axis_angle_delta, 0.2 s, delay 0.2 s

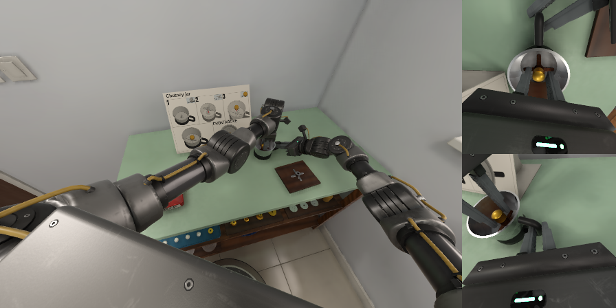R 739 -44 45, 42 72 -55, 87 -50 0, 13. L 694 31 65, -1 1 -100, -94 -33 0, 30. Base. Head 18 49. Camera 125 24 620, 62 20 -75, 31 -95 0

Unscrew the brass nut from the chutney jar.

right position: 0.0 0.0 0.0; rotation: -0.42 0.17 -0.89 0.2; gripper: 0.0
left position: 0.0 0.1 0.0; rotation: -0.01 0.01 -1.00 56.1
base: 0.0 0.0 0.0
